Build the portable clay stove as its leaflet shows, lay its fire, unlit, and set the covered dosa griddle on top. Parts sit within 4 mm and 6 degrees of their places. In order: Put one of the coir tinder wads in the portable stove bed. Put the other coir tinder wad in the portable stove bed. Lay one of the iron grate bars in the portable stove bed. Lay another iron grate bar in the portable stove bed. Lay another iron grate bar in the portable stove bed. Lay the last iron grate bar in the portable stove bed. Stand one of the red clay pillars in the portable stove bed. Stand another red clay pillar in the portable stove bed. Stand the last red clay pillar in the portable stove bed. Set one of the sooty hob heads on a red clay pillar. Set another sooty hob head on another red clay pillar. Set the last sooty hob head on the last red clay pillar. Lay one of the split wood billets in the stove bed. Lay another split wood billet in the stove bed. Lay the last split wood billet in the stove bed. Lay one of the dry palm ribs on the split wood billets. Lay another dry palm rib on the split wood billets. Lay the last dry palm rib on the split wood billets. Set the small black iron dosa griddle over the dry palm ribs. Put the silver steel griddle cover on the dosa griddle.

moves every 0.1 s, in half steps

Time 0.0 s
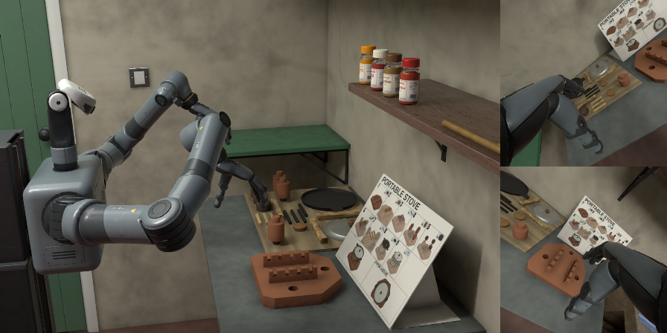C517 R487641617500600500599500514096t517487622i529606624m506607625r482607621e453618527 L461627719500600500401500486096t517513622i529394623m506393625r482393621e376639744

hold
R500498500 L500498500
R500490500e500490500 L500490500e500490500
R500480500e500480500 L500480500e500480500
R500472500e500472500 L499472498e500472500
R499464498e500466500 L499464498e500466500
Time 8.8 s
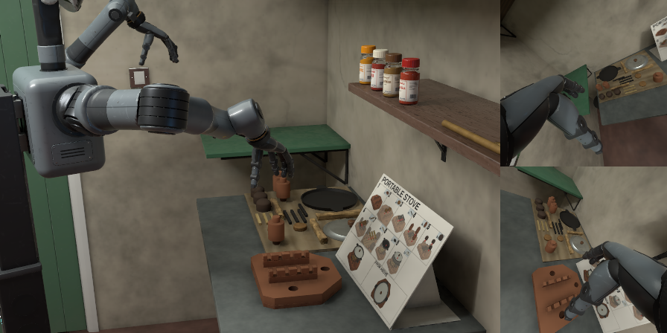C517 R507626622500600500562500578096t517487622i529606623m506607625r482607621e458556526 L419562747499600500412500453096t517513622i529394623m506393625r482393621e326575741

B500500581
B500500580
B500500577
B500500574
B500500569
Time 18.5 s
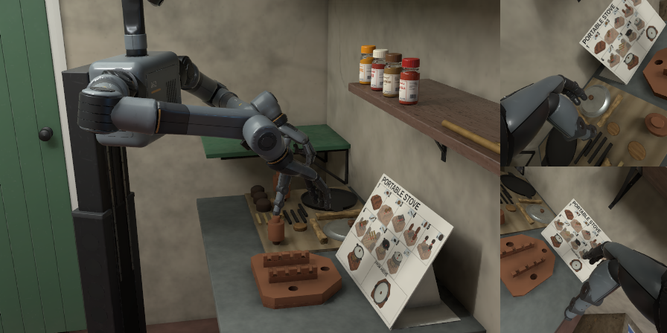C517 R524628576500600500588500547096t517487622i529606623m506607625r482607621e417563556 L531645711500600500403500523055t517489623i527417625m506417625r487459567e460601794

R513502487500488500500 L457598499500498500500e460532497
R514502489500490500500 L456598502500498500500e461530494
R514502489500490500500 L457598504500498500500e458532494
R514502489500492500500 L460598504e457532489
R512502490500494500500 L464598504e460532486
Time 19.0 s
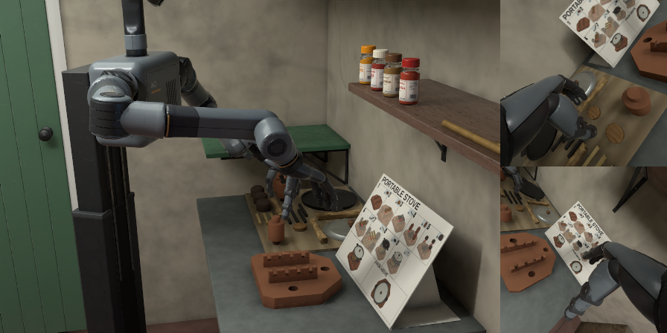C517 R528629572500600500583500556096t517487622i529606623m506607625r482607621e422566556 L519674711500600500402500521055t517489623i527417625m506417625r487459567e448611792

R511502491500494500500 L472590504e467532483
R509500492500494500500 L481578503500498500500e477528484
R507500493499496498500 L488562500
R506500494 L496544500
R503500498500498500500 L498526501
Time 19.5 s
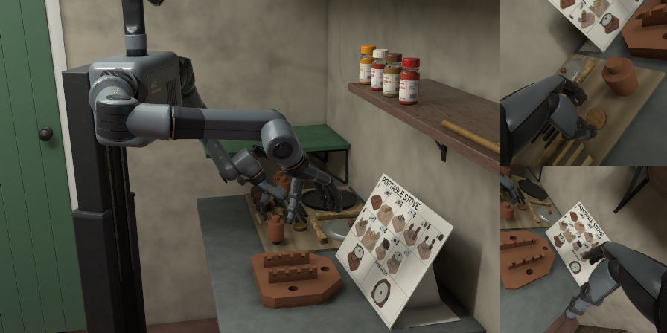C517 R530629570500600500580500560096t517487622i529606623m506607625r482607621e425568557 L514694711500600500402500520055t517489623i527417625m506417625r487459567e443618788

R502500499
R500500500
hold
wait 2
L500502500t500503500i500497500m500497500
L497506499
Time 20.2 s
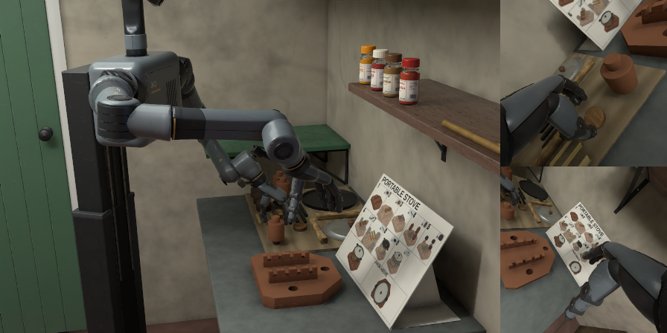C517 R530629570500600500580500560096t517487622i529606623m506607625r482607621e425568557 L514695711500600500402500520056t517489623i527417625m506417625r487459567e442618787

L496510498499502498500m500498500
L496512498
L497510499
L497510499
L500512500
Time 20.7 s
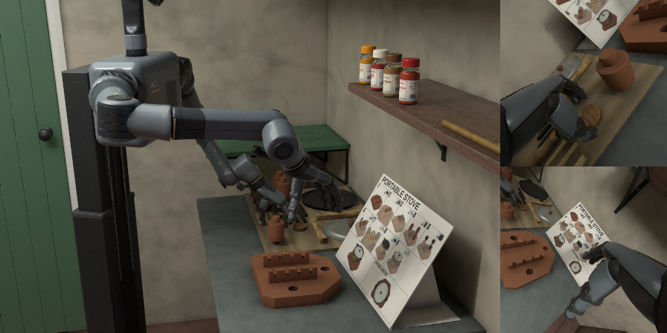C517 R530629570500600500580500560096t517487622i529606623m506607625r482607621e425568557 L513697711501600500402501521061t517492623i527415625m506414625r487459567e441619787

L500512500
L500510500
L500510500
L500508500
L500506500
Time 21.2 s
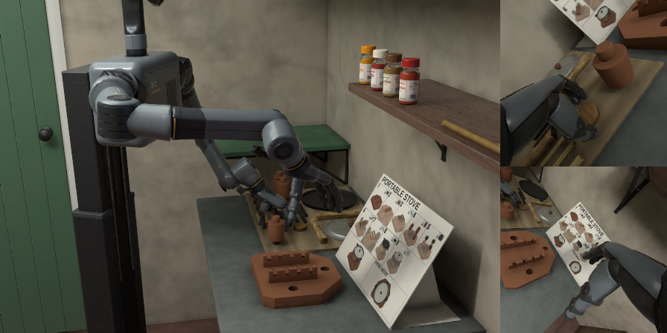C517 R530629570500600500580500560096t517487622i529606623m506607625r482607621e425568557 L513701711501600500402501521061t517492623i527415625m506414625r487459567e441621785

L500506500
L500508500
L500508500
L500500500
L498500501
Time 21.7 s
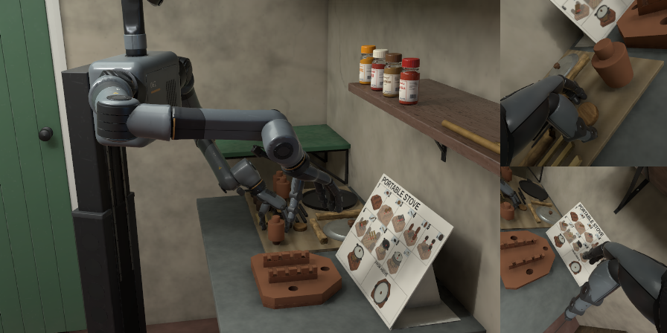C517 R530629570500600500580500560096t517487622i529606623m506607625r482607621e425568557 L513702710501600500402501521061t517492623i527415625m506414625r487459567e441621785

hold
hold
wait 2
Lt499497500i500502500m500502500
Lt500494500i500505500m500505500
hold
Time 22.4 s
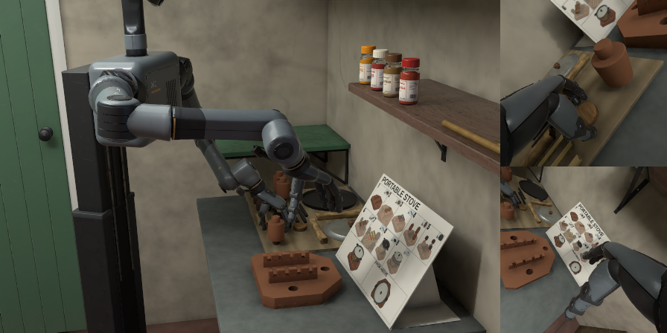C517 R530629570500600500580500560096t517487622i529606623m506607625r482607621e425568557 L513702711501600500402501521055t517489623i527418625m506418625r487459567e441621785

L500500500t500495500i500505500m500505500
Lt500496500i500505500m500505500
Lt500496500i500505500m500505500
Lt500496500i500505500m500505500
Lt500496500i500505500m500505500
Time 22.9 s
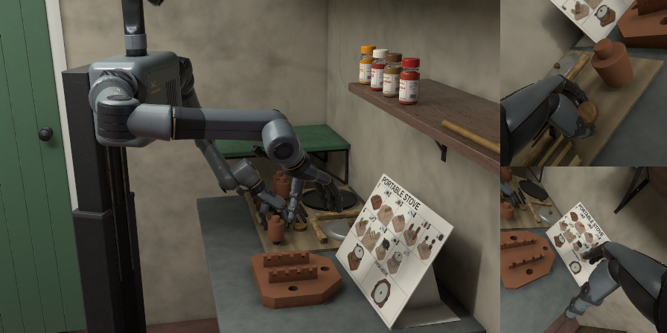C517 R530629570500600500580500560096t517487622i529606623m506607625r482607621e425568557 L513701711501600500402501521044t517485623i526424625m506424625r487459567e441621785

Lt500496500i500505500m500505500
Lt500501500i500499500m500505500
Lt500498500i500501500m500501500
Lt501491499i500504499m500503499r500500498
Lt501484498i499508499m500505498r500500497
Lt501484498m500506498r500500497
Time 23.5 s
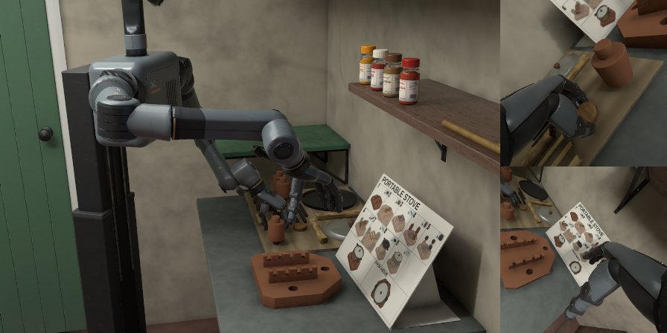C517 R530629570500600500580500560096t517487622i529606623m506607625r482607621e425568557 L513701711501600500402501521040t517484624i526427625m506428625r487459564e441621785

Lt501489498i500505499m500504498r500500497
Lr500500497
Lt501489499r500500497
Lr500500497
hold
L500500500r500499497
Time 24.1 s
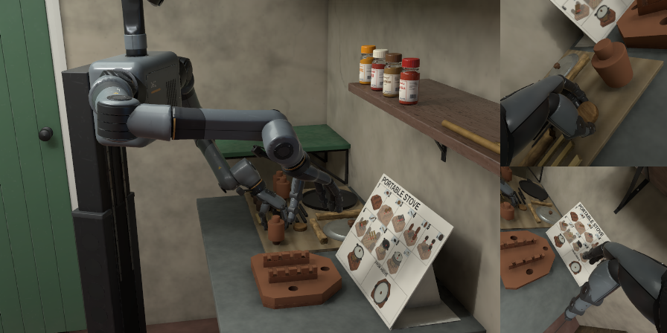C517 R530629570500600500580500560096t517487622i529606623m506607625r482607621e425568557 L513701711501600500402501521040t517483624i526426624m506428624r487459560e441621785

L500486500
L500466500
L500440496r500499499
L501420490
L499410477t501488498i499507499m500505499e521480515
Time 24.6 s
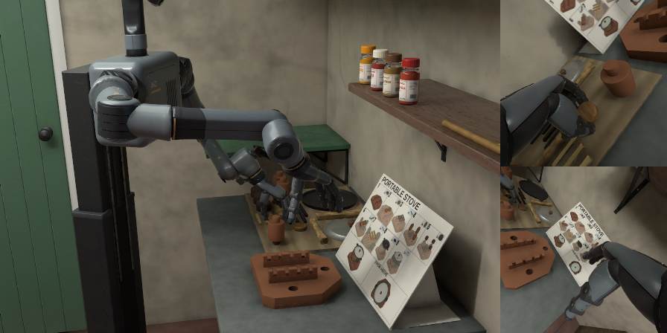C517 R530629570500600500580500560096t517487622i529606623m506607625r482607621e425568557 L513689710501600499402501521040t517483624i526426624m506428624r486458557e441617788

L499408462500502500500t501486498m500506499e531490504
L501420442t501485497i499508498m500507498e536512482
L500436426m500507498
L499456410501502502500
L500476400i499508499
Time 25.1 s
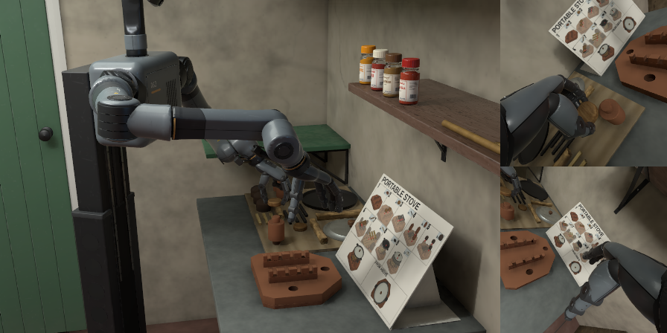C517 R530629570500600500580500560096t517487622i529606623m506607625r482607621e425568557 L513670693501600500403501522039t517483623i526426624m506428624r486457557e451622781

L500494397500502500500
L499506398500504500500e541536416
L500514400e538528416
L500520400498502501500e530526414
L498526401498502501500e523522414
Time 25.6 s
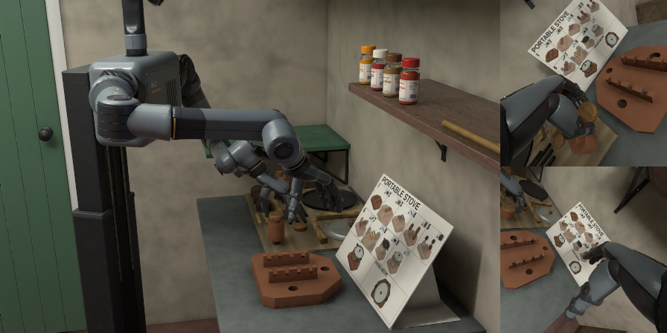C517 R530629570500600500580500560096t517487622i529606623m506607625r482607621e425568557 L513672665500600500403500525039t517483623i526426625m506428624r486457557e462632757

L498526401e522514412
L498526401499504498500
L498526401
L499526403498502501500
L500526407498502501500
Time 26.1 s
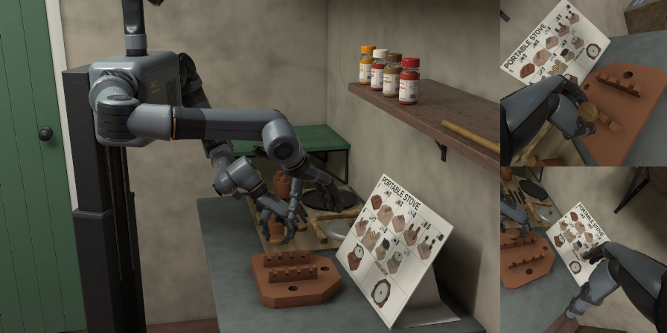C517 R530629570500600500580500560096t517487622i529606623m506607625r482607621e425568557 L513679638500600500404500527039t517483623i526426625m506428624r486457557e467634732

L499530425
L500532445
L499532469
L499528491
L501518502e504500502
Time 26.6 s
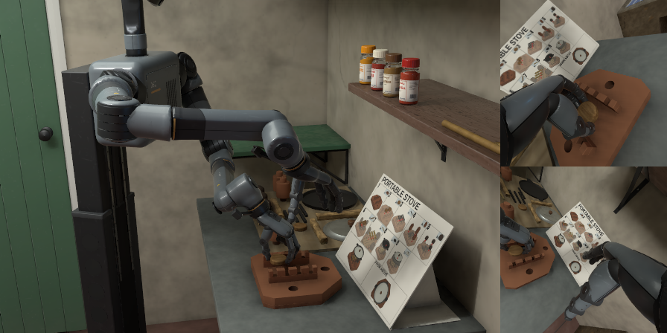C517 R530629570500600500580500560096t517487622i529606623m506607625r482607621e425568557 L513688625500600500404500527039t517483623i526426625m506428624r486457557e467633719

hold
hold
hold
hold
L499506503499500498500
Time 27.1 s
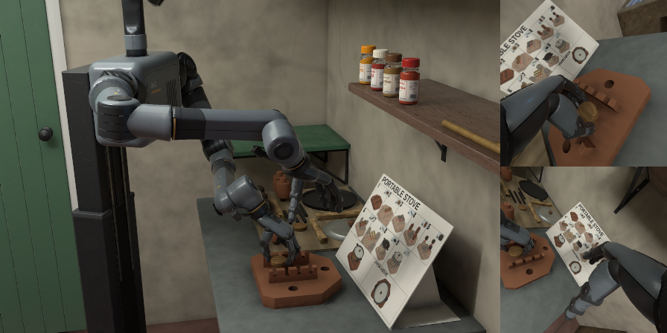C517 R530629570500600500580500560096t517487622i529606623m506607625r482607621e425568557 L513688625500600500404500528039t517483623i526426625m506428624r486457557e467633720

L498512504500500496500
L499516503
L500518500
L500520500
L498518501
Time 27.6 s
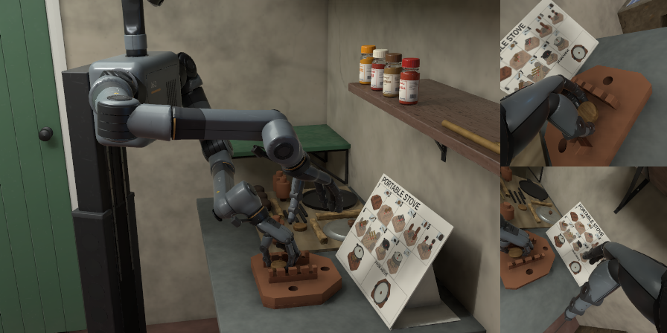C517 R530629570500600500580500560096t517487622i529606623m506607625r482607621e425568557 L513693625502600500404502527039t517483623i526426625m506428624r486457557e466633720

L498514501
L500512500
L500508500
L500504500
hold
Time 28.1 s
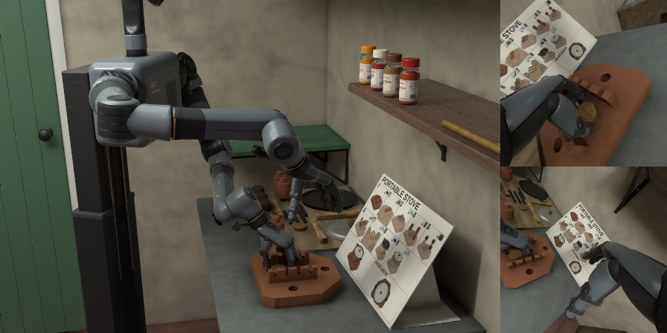C517 R530629570500600500580500560096t517487622i529606623m506607625r482607621e425568557 L513696625502600500404502528039t517483623i526426625m506428624r486457557e466633719

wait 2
Lt501492499i500504499m500503499
Lt499500500i500501500m500501500
Lt500501500i500499500m500499500
Lt500501500i500498500m500498500
Lt500501500i500497500m500497500
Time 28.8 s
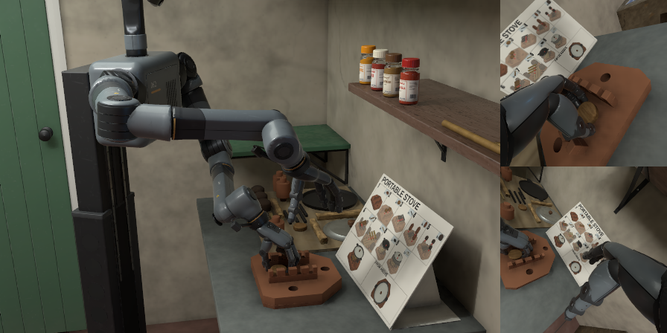C517 R530629570500600500580500560096t517487622i529606623m506607625r482607621e425568557 L513696625502600499404502528043t516485623i526425625m506427624r486457557e466633719

Lt500502500i500497500m500497500
Lt500503500i500497500m500497500
hold
Lm500498500r500500501
Lt501499500m500498500r500501505
Lm500498500r500502506
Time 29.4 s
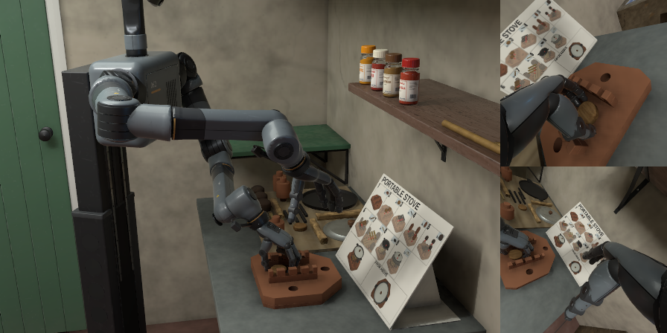C517 R530629570500600500580500560096t517487622i529606623m506607625r482607621e425568557 L513696625502600500404502528050t516487623i526421625m506422625r487458560e466633719

hold
hold
Lr500500501
L500490500
L500472500
L503452512500502500500r500500502
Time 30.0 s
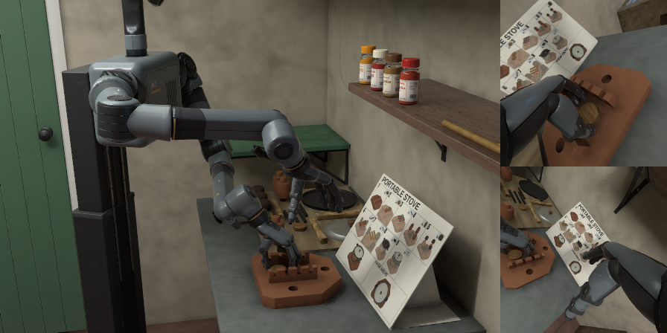C517 R530629570500600500580500560096t517487622i529606623m506607625r482607621e425568557 L513694625502600500404502528049t517487623i526421625m506421625r487459563e466633720

L508438535500506500500e516500547
L516440561500512500500r500500502e519498573
L523452583501518502500r500500502e517496592
L524466596501522502500e514490606
L526474600501526502500e512482611
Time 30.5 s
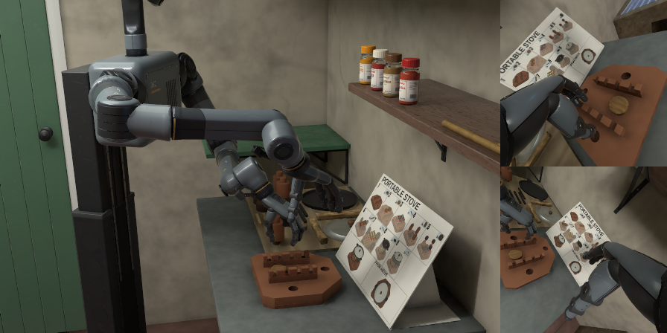C517 R530629570500600500580500560096t517487622i529606623m506607625r482607621e425568557 L517680640502600499407502538049t517487623i526421625m506421625r487459566e470632741

L525476598500528500500e510470611
L525476598500528500500e510460611
L526476600501530502500
L526476600501532502500
L526480600501532502500
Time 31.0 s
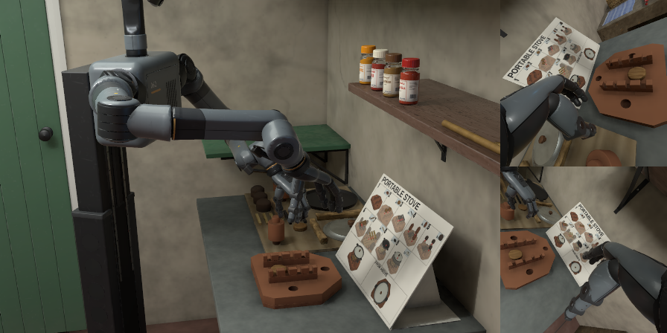C517 R530629570500600500580500560096t517487622i529606623m506607625r482607621e425568557 L524673670501600499423502564049t517487623i526421625m506421625r487459567e472620770

L526484600501530502500
L525490601501528502500
L525498601500528500500e504400569
L525512598500528500500e506404553
L526526595501524502500
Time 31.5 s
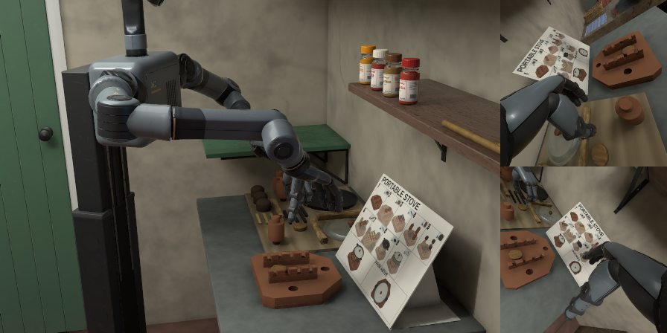C517 R530629570500600500580500560096t517487622i529606623m506607625r482607621e425568557 L530672697501600499444501583049t517487623i526421625m506421625r487459567e472596791

L524548585501518502500
L519568566500512500500
L512576545500508500500
L505570523
L501558509
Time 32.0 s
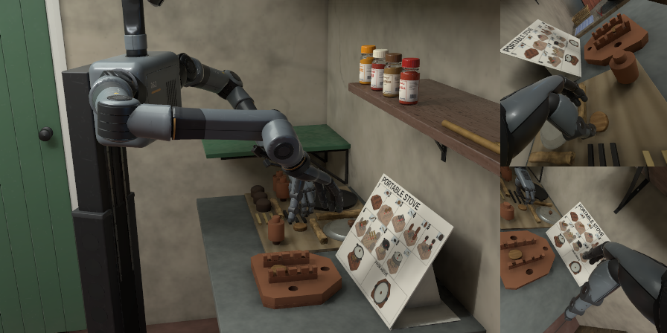C517 R531629570500600500580500560096t517487622i529606623m506607625r482607621e425568557 L535689713500600499453501588049t517487623i526421625m506421625r487459567e474593791

L499540503
L500522500
hold
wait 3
L500500500
hold
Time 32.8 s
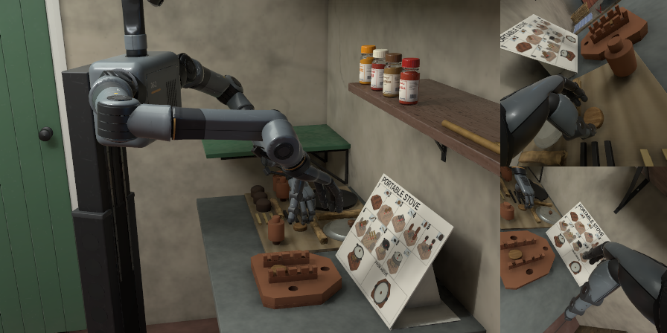C517 R530629570500600500580500560096t517487622i529606623m506607625r482607621e425568557 L535694713500600499453501588049t517487623i526421625m506421625r487459567e474596789

hold
L499506503501502502500t500503500i500496500m500496500
L498512504
L499516503
L498520501
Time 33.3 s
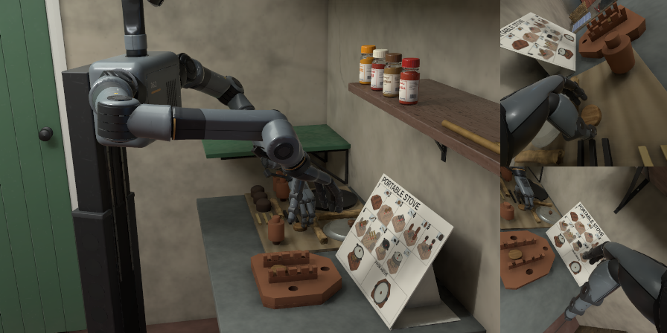C517 R531629570500600500580500560096t517487622i529606623m506607625r482607621e425568557 L535697714500600500454500589055t517489623i527417625m506417624r487459567e475597788

L498520501
L498518501
L500514500
L502510499
L499506498
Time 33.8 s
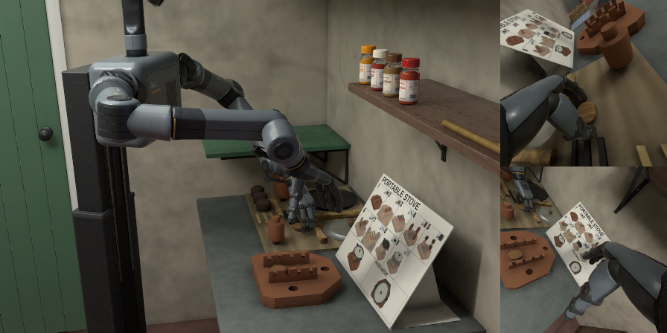C517 R530629570500600500580500560096t517487622i529606623m506607625r482607621e425568557 L534701714500600500454500589056t517489623i527417625m506417624r487459567e475599787

L500504500
L500502500
hold
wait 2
Lt500494500i500505500m500505500
hold
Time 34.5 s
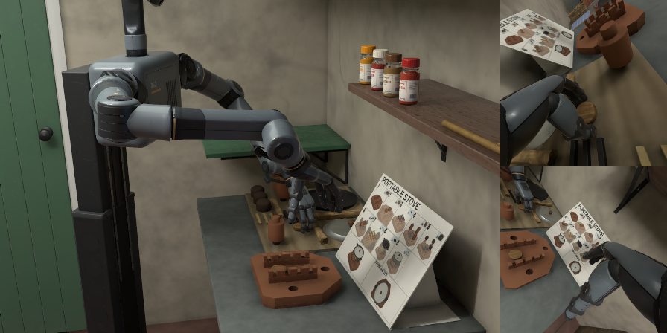C517 R530629570500600500580500560096t517487622i529606623m506607625r482607621e425568557 L534702714500600500454500589050t517487623i527420625m506419625r487459567e475600787

Lt500494500i500505500m500505500
Lt500496500i500505500m500505500
Lt500497500i500505500m500505500
Lt500501500i500501500m500505500
Lt500498500i500501500m500501500
Lt501490499i500503500m500502499r500500498
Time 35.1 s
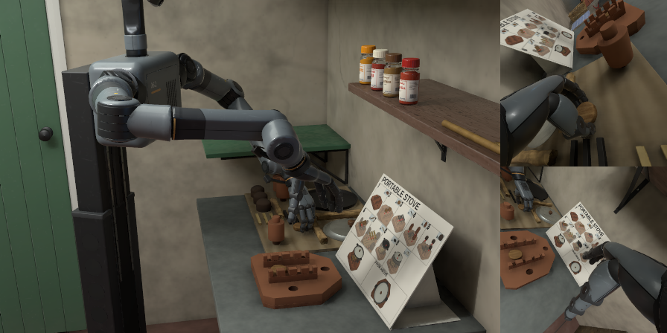C517 R530629570500600500580500560096t517487622i529606623m506607625r482607621e425568557 L534702714500600500454500589043t517484624i526425625m506426625r487459567e475600787

Lt501484497i499507499m500505498r500500497
Lt501484497m500506498
Lt501484497i499510498m500509498r500500497
Lr500500497
Lr500500497
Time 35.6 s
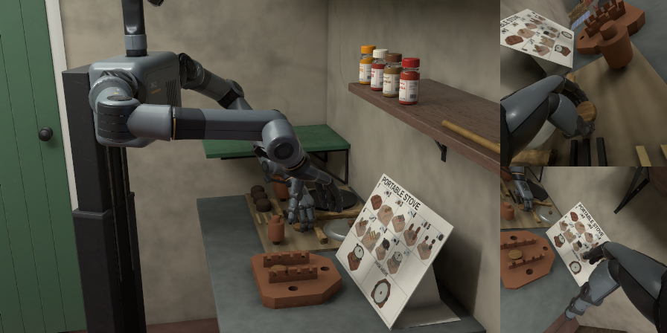C517 R530629570500600500580500560096t517487622i529606623m506607625r482607621e425568557 L534702714500600500454500589039t517481623i526425625m506425624r487459562e475600787

Lr500500497
hold
L500490500r500499497
L500470500
L500446488500498500500
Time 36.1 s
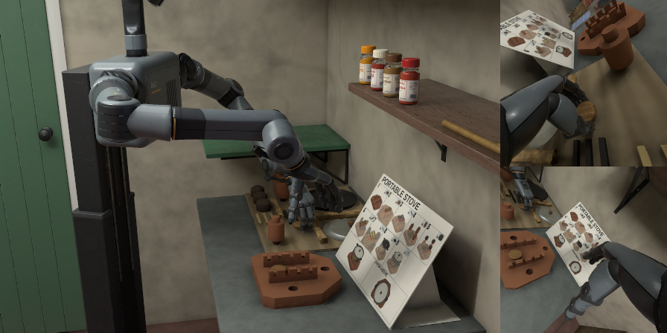C517 R531629570500600500580500560096t517487622i529606623m506607625r482607621e425568557 L534700714500600500454500589039t517481623i526426625m506426625r487459558e475598788

L497428469500494500500r500499499
L494424447500490500500
L491434427500484500500
L492446410500478500500
L494460402500474500500
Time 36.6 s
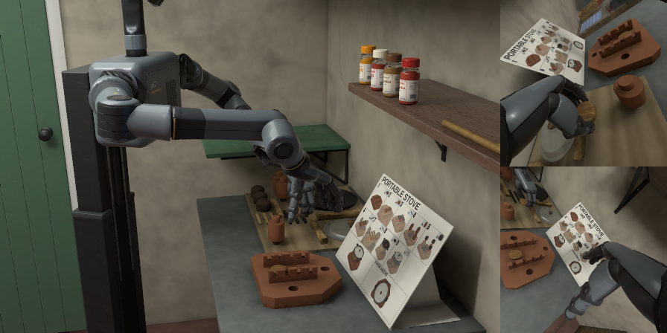C517 R530629570500600500580500560096t517487622i529606623m506607625r482607621e425568557 L533682701500600500445500584039t517481623i526426625m506426625r486457557e472602787

L493470397500472500500
L490478397500468500500
L489484395499466498500
L490490392499466498500
L490492392500468500500
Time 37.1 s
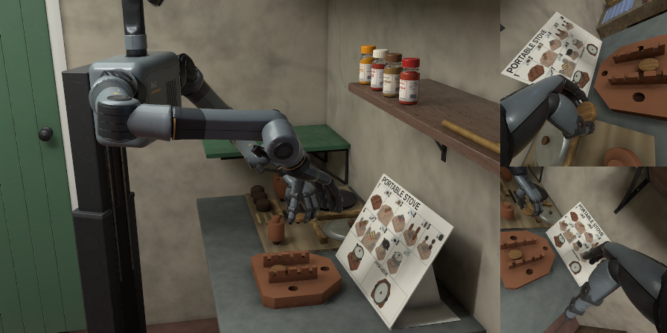C517 R530629570500600500580500560096t517487622i529606623m506607625r482607621e425568557 L531675672500600500423500564039t517481623i526426625m506426625r486457557e473622766

L490494392500468500500
L490498392500468500500e510528386
L489502391500470500500e510518384
L489512395501474497500e504510385
L489526402501478497500e496502391
